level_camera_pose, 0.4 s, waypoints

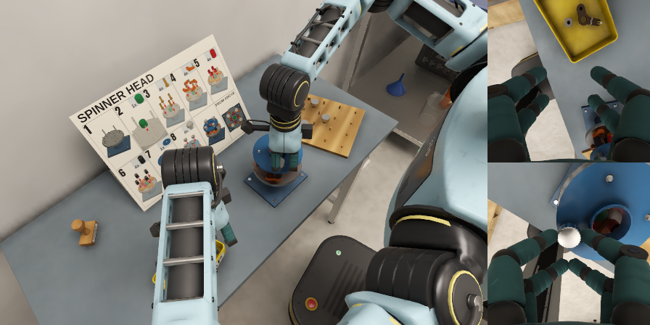R 71 578 395, 8 100 -2, 16 1 99, 22, tips 19 -18 130, 19 20 131, -19 7 127, -19 -7 127. L -90 564 223, 0 100 0, -50 0 86, 46, tips 19 31 131, 19 -31 131, -19 -32 131, -19 31 131. Base. Camera 739, -4 82 56, 100 5 0
R518644349508600498516501599022t500500500i500500500m500500500r500500500 L478641306500600500450500586046t500500500i500500500m500500500r500500500 B500500500

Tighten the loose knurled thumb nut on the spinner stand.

R515644352504600506418500557026t500498501i500501500m500511502r500490502 L477641306500600500450500586046
